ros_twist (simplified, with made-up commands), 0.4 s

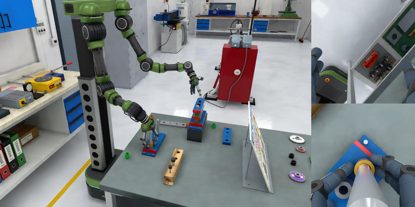R 530 -449 913, 23 -27 -94, -69 -72 4, 29, tips 0 -23 145, 12 20 146, -12 24 147. L 692 225 980, 24 -3 -97, 58 -80 17, 126, tips 0 75 145, 12 -74 147, -12 -74 147. Base. Camera 943 -1575 1760, -29 85 -43, 95 31 -1

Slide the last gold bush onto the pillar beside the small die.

right_twist: {linear: {x: 0.000, y: 0.001, z: 0.043}, angular: {x: 0.00, y: 0.00, z: 0.00}}
right_gripper: {position: 0.031}
right_thumb: {thumb_x: 0.000, thumb_y: 0.000, thumb_z: 0.000}
right_index: {index_x: 0.000, index_y: 0.005, index_z: 0.000}
right_middle: {middle_x: 0.000, middle_y: -0.003, middle_z: 0.000}
left_twist: {linear: {x: -0.036, y: -0.039, z: -0.004}, angular: {x: 0.00, y: -0.08, z: -0.13}}
left_gripper: {position: 0.115}
left_thumb: {thumb_x: 0.000, thumb_y: -0.026, thumb_z: 0.000}
left_index: {index_x: 0.000, index_y: 0.026, index_z: 0.000}
left_middle: {middle_x: 0.000, middle_y: 0.026, middle_z: 0.000}
cmd_vel: {linear: {x: 0.000, y: 0.000}, angular: {z: 0.000}}
